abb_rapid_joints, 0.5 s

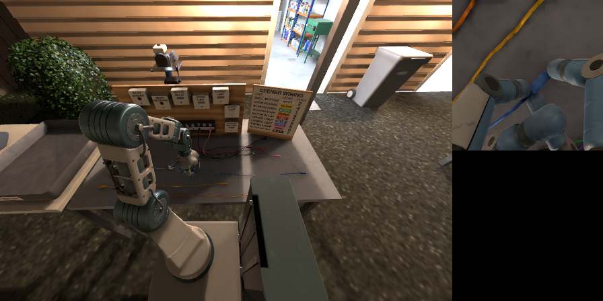R joints 36 65 11 133 3 36 -15, 120 -372 48, -5 0 -100, 3 -100 0, 2, tips 0 -9 157, 43 0 158, 0 12 156, 24 0 99. Torso joints 576. Base. Head -90 48. Camera -60 84 727, 0 -67 -74, -100 0 0
MoveAbsJ [36.3,65.3,10.5,133.4,3.3,35.6,-15.1], vmax, fine, tool0;
g_MoveTo 2.1;
Set_thumb [0.0,-9.0,156.7];
Set_index [43.2,0.0,157.7];
Set_middle [0.0,12.1,156.4];
Set_ring [23.8,0.0,98.6];
Set_torso [576.5];
Set_base [0.0,0.0,0.0];
Set_head [-90.0,48.0];

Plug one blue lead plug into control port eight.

MoveAbsJ [36.3,65.3,9.8,133.1,3.4,36.7,-15.2], vmax, fine, tool0;
g_MoveTo 0.0;
Set_thumb [0.0,-3.5,153.9];
Set_index [34.2,0.0,157.7];
Set_middle [0.0,5.7,153.2];
Set_ring [23.4,0.0,98.7];
Set_base [-0.1,-0.1,0.0];
Set_head [-89.9,48.0];
